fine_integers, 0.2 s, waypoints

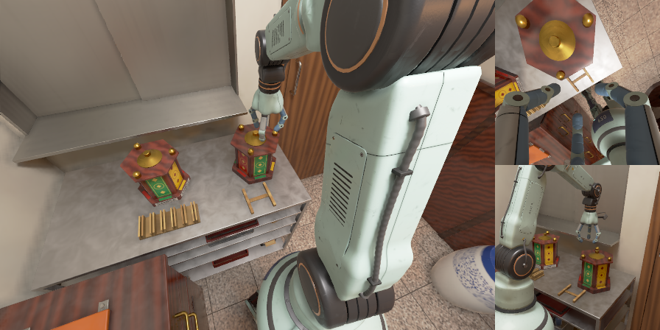R 410 -161 319, 0 0 -100, -98 -18 0, 60, tips 0 -38 146, 33 19 146, -32 19 146. Base. Head -34 51. Camera 32 168 756, 52 -35 -78, -56 -83 0
41035,-16080,31948,-24167,20071,-23,5981,0,-3797,14630,3321,1928,14624,-3229,1876,14632,0,0,0,-5961,8983

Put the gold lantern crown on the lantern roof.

done
